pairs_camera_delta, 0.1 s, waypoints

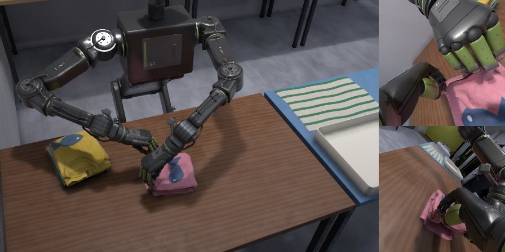R -156 95 1441, 21 71 67, 95 -32 4, 1, tips 16 41 122, 21 57 125, 4 57 124, -12 53 122, -28 56 109. L -129 182 1354, -6 81 58, 95 -13 28, 2, tips 16 -42 123, 21 -59 125, 5 -58 125, -12 -54 122, -28 -55 109. Base. Camera 1138, 6 -73 -68

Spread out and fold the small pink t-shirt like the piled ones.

R: position x=+0 y=+1 z=+1 rotation rx=+0.1 ry=-0.2 rz=+0.0 grip=-1 thumb thumb_x=+1 thumb_y=+5 thumb_z=-2 index index_x=-1 index_y=-5 index_z=-1 middle middle_x=+0 middle_y=-1 middle_z=+0 ring ring_x=+0 ring_y=+1 ring_z=+0 little little_x=+0 little_y=+1 little_z=+0 | L: position x=+0 y=+1 z=+1 rotation rx=-0.1 ry=-0.4 rz=+0.8 grip=-2 thumb thumb_x=+0 thumb_y=-6 thumb_z=-2 index index_x=+0 index_y=+5 index_z=-2 middle middle_x=+0 middle_y=+3 middle_z=-1 ring ring_x=+0 ring_y=-1 ring_z=+0 little little_x=+0 little_y=-1 little_z=+0 | base forward=+0 left=-1 turn_left=+0.0
